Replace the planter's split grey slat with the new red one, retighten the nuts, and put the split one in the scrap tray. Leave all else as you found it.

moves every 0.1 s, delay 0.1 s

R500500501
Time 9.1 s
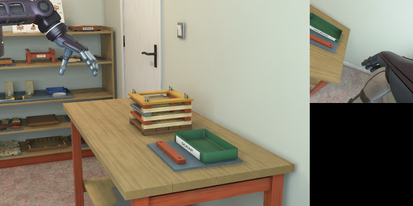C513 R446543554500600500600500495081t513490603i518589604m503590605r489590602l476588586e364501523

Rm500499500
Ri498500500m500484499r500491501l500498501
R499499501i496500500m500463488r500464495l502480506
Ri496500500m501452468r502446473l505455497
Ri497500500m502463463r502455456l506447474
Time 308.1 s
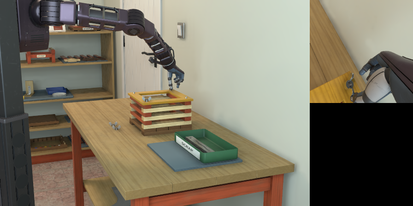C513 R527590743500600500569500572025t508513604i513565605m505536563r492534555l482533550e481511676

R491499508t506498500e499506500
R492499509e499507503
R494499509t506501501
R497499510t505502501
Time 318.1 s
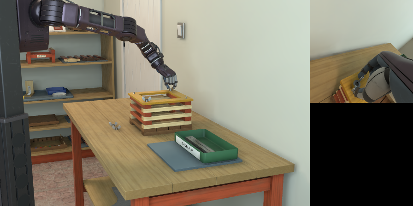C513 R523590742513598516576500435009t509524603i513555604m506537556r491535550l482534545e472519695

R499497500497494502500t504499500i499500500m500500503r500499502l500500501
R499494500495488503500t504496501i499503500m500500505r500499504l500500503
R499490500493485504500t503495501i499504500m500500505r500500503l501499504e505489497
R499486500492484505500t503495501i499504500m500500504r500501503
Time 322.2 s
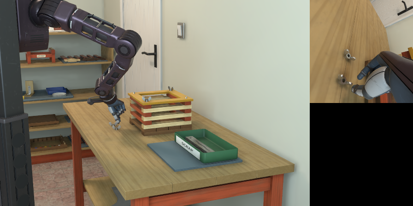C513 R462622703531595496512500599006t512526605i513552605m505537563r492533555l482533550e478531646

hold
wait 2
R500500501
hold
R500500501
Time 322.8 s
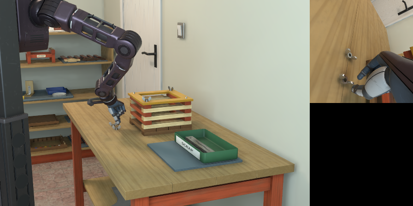C513 R462622703531595496512500599006t512526605i513552605m505537563r492533555l482533550e477531647

hold
hold
R499503500500498500500
R499507501500497500500
R499510501
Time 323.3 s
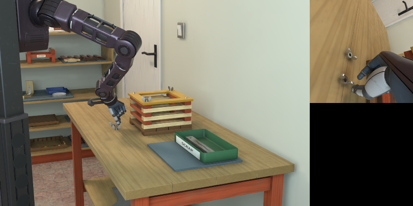C513 R462623703531595497511500599006t512526605i513552605m505537563r492533555l482533550e477531647

R500510501500499500500t500502500i500499500
R500509500t501507498i501495499m500500499r500500499
R500508500t500502500i500497500m499500500r500500501
R499505500t500505499i500496499m500500499r500501500
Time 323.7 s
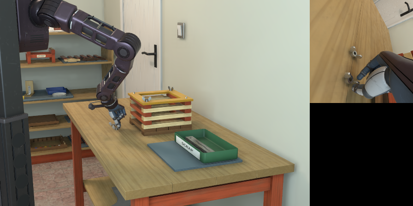C513 R463627704531595497509500600001t513530604i513550605m505537562r492533555l482533550e477533648

Rt500498500i500502500m500500501r500500501
R499500501t500499500i500501500
Rt500503501i500498501
Rt500503501i500497501
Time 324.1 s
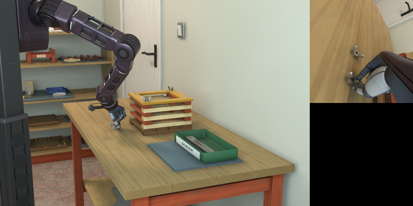C513 R462628704531595497509500600001t513530604i513550605m505537563r492534556l482533550e476534649

Rt500505500i500496500
Rt500505499i501494499m500500499
Rt500505498r500500499
Rt500507498i501493498m500500497r500500498l501500498
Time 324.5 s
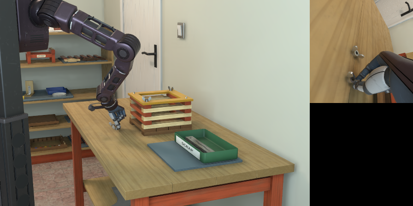C513 R462628704531595497509500600000t513533605i513547606m505537563r492533556l482533550e476534649

Rr500500497
Rt501507498m500500497
Rm500500497r500500498l500500498
Rr500500498
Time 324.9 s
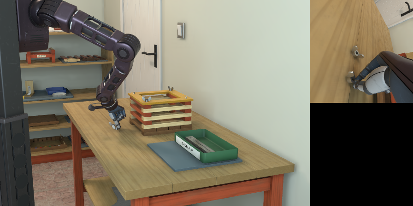C513 R462628704531595497509500600000t513534605i514546606m505537559r492533553l482533548e476534649

R499499500
R499494500i501493498m500500498r500501498l500501499
R499488500
R499484501
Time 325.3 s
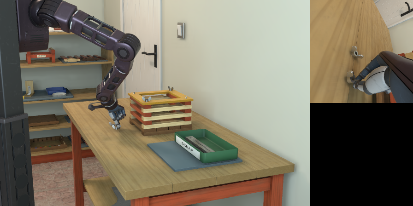C513 R462626703531595497509500600000t513534605i514546606m505537557r492534551l482533546e476534648

R499484500
R499489500
hold
hold
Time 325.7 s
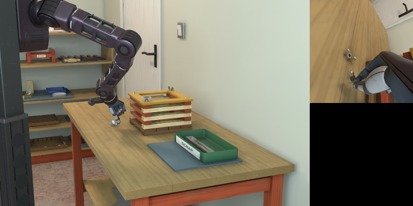C513 R462621703531595497509500600000t513534605i514546606m505537556r492534550l482534546e478530646

hold
R500492501
R500484501e504488497
R500473500
R499466500
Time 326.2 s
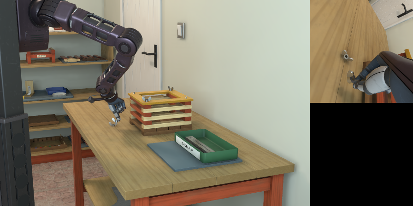C513 R463618704531595497509500600000t513534605i514546606m505537556r492534550l482534546e478529645

R499461500
R499460501
R499460501
R499460500
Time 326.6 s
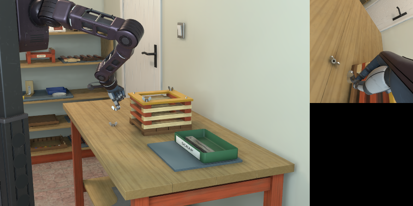C513 R463603704531595497509500600000t513534605i514546606m505537556r492534550l482534546e480520640

R501461500
R506461500
R521463500500498500500
R537468499501497501500
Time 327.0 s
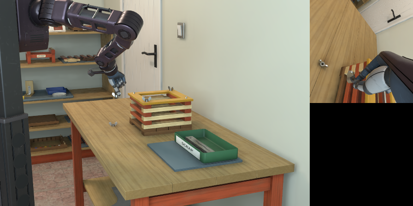C513 R464588703531595497509500600000t513534605i514546606m505537556r492534550l482534546e479513633

R550478498502496501500
R556488497502496501500
R559495497502496501500
R560497498502496501500
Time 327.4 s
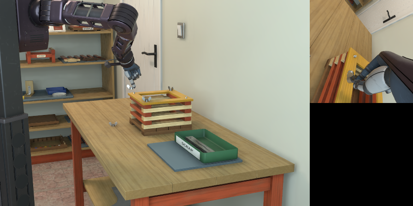C513 R483580702529596501504498600000t513534605i514546606m505537556r492534550l482534546e475506622

R556499498502496501500
R552499498502496500500
R549499498502497500500
R547499498501497500500
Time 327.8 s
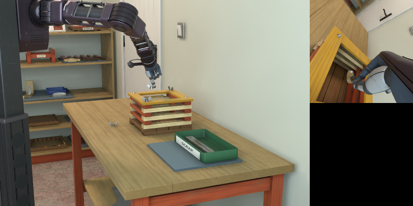C513 R505580701528596505499495600000t513534605i514546606m505537556r492534550l482534546e475505621

R547498498501497500500
R550499498501496500500
R555499498502495501500
R555502499503495501500
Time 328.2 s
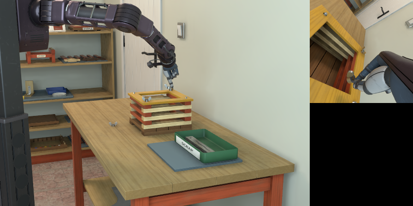C513 R524580699527596507495494600000t513534605i514546606m505537556r492534550l482534546e478506628

R548505499503496500500
R530512499e504525530
R513516499e500522518
R501513499
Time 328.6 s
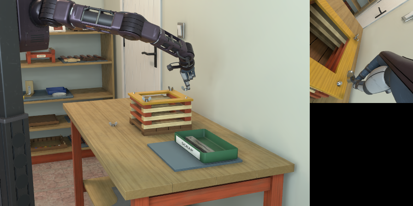C513 R540583699525596511490491599000t513534605i514546606m505537556r492534550l482534546e481514641

R499505499
hold
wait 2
R499501500
R499504500501500500500
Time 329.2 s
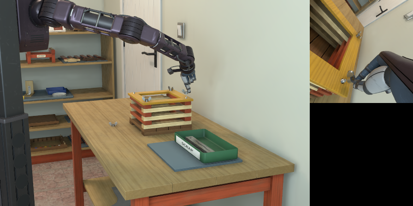C513 R541586699526596511490491599000t513534605i514546606m505537556r492534550l482534546e481517643

R499506501501501501500
R500506501
R499505501e498510503
R499504500
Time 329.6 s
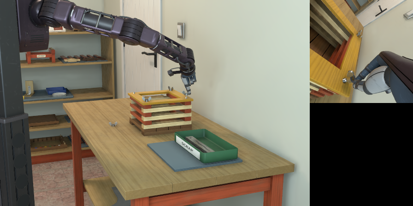C513 R541588699525596512491490599000t513534605i514546606m505537556r492534550l482534546e481519644

R498503500
R498502500
hold
hold
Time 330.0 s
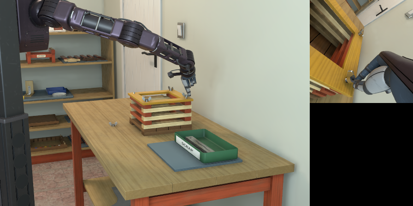C513 R541590699525596512491490599000t513534605i514546606m505537556r492534550l482534546e480521645

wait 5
Rt501503499i501496499
Rt499500500i500499500
Rt500498500i500502500
Rt500496500i499504500
Rt500492500i499508499m500500502r500500501l500500501
Ri499507499m500499503r500500502
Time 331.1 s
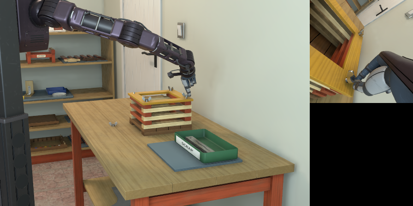C513 R541590699525596512491490599000t512531605i513548606m505537556r492534550l482534546e480521645

Rt500496500i500504500m500500504r500500504
Ri500501500m500499503l500500501
R497499501t500498500i500501500m500500502r500500502l500500501
R495498501m500500502r500500502l500500501
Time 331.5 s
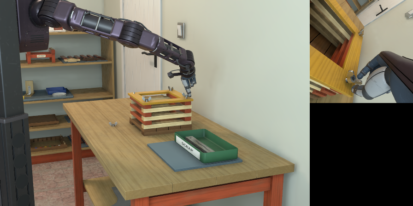C513 R541590699525596512491490599007t512526605i513554606m505536560r492534554l482534547e480521645

R494498501501503501500t500496500i499504500l500500501
R494498500501510502500l501499503
R493498501501515504500t501495500i500505500
R493498502500517505500t500497500i500503500
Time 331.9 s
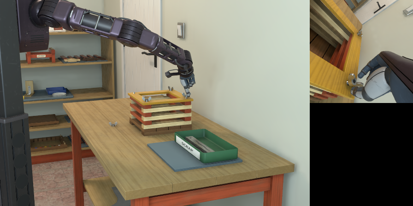C513 R539589700524596510499490599012t512522605i512557606m506536562r492534556l482533549e480520642

R493498504500517505500t500495500i500504500
R493499506500517505500
R494499508500518505500t500495500i500505500
R495499509500518505500i500503500
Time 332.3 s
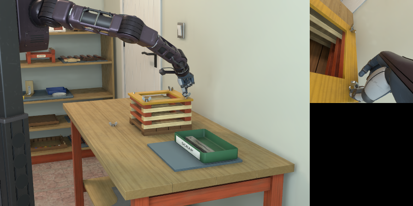C513 R537589701519598506522490597019t512517605i512561606m505537562r492534556l482533550e480516639

R498499511501518505500i500503500
R499499511501517505500
R501499511501518505500
R503499511500518505500
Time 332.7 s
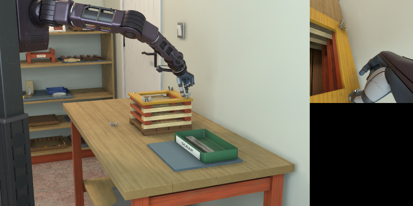C513 R537589704514599502544492589026t511512605i512564606m505537562r492534556l482533550e482512642

R506499510500518505500e503493519
R508499509500518505500t503504499e502501516
R510500506501518505500t503505499
R511500505501518505500t503507499
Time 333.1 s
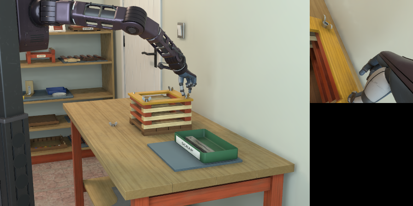C513 R539589707508600500564495576028t512510605i512564606m505537562r492534556l482533550e483509648

R513500502501518505500e500508512
R513500499500518505500t501508500e500506512
R512501495500514504500e500506509
R510500495500508502500t499507500
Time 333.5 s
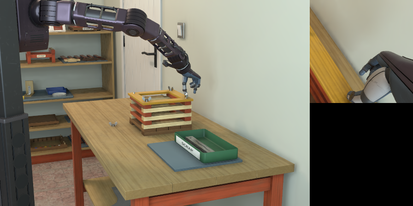C513 R544590707501600500580499560025t515513604i512564606m505537562r492534556l482533550e484511653

R508500493t497505499
R506499491
R503499490t496502499
R501499489t495500500
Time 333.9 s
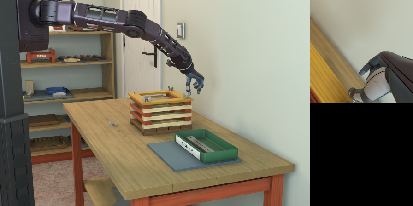C513 R547590705500600500583500556019t516519604i512564606m505537562r492534556l482533550e483512655

R498500488t495498500
R496500488t495497500
R493500489t495496500
R491500491t495494501
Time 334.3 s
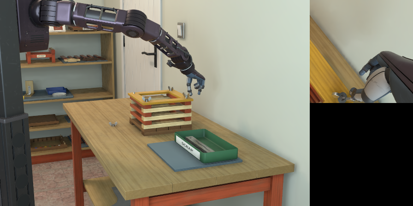C513 R547590701500600500583500556018t513520604i512564606m505537562r492534556l482533550e483512652

R489500493t496493501
R487500495t498492501
R487499498t500493500
R487499501t502494500
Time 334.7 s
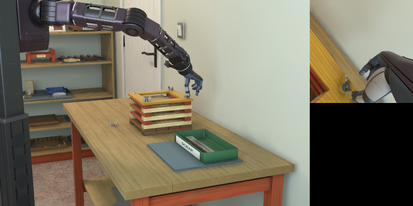C513 R544590699500600500583500556022t508516604i512564606m505537562r492534556l482533550e483510648

R488499504t503495500
R489499506t504497500
R490499508t505498501
R492499509
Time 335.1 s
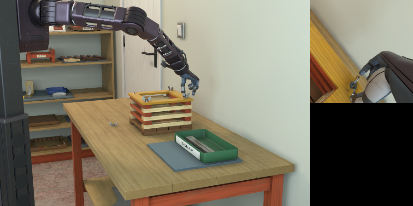C513 R540590700500600500583500556026t509511604i512564606m505537562r492534556l482533550e483509646

R494499511t505500501
R497499512t505501500
R500499511t505502500
R503500510t505503500
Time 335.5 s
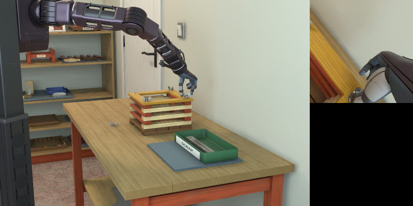C513 R539590704500600500583500556028t511510605i512564606m505537562r492534556l482533550e483509647

R505500509t505504500
R507499508t504505499
R508499506t503506499
R509499504t501507499
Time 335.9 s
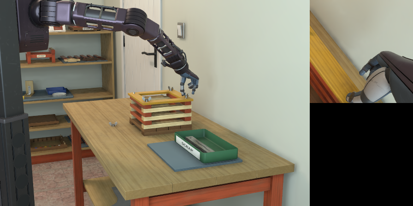C513 R541590707499600500583500556028t515510605i512564606m505537562r492534556l482533550e483510651

R509499500t500507499e500502509
R509499497t499507500
R508499495t498506500
R507500493t497505500
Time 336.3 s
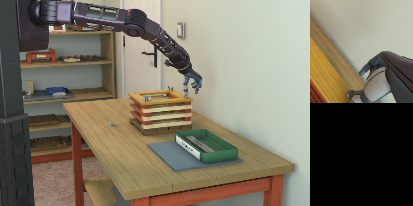C513 R545590707500600500583500556024t517514604i512564606m505537562r492534556l482533550e484511655

R505500491t496504500
R503500489t495502500
R500500488t494501500
R498500488t494499500
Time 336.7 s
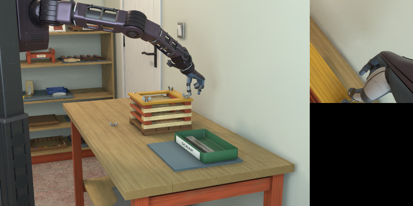C513 R548590704500600500583500556020t516518604i512564606m505537562r492534556l482533550e483513654

R495500489
R492500490t495496500
R490500491
R488500492t496494500
